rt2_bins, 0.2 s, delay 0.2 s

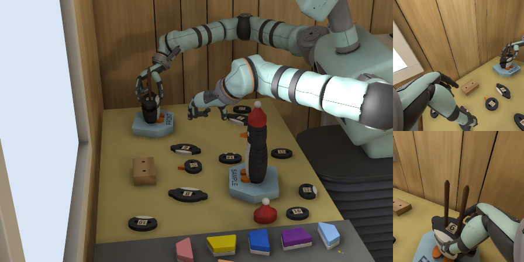R 667 -221 100, -7 62 -78, 99 11 0, 37, tips 14 5 105, 13 71 105, 5 38 52. L 521 199 222, -6 -50 -86, -99 12 0, 47, tips 13 1 105, 13 -80 106, 5 -37 62. Base. Camera 625 1424 805, -6 -89 -45, -100 8 -2

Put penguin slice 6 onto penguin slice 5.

0 127 128 127 128 128 128 188 127 128 127 128 128 128 128 128 128 128 128 128 128 128 128 108 128 128 128 128 128 128 128 128 128 128 128 128
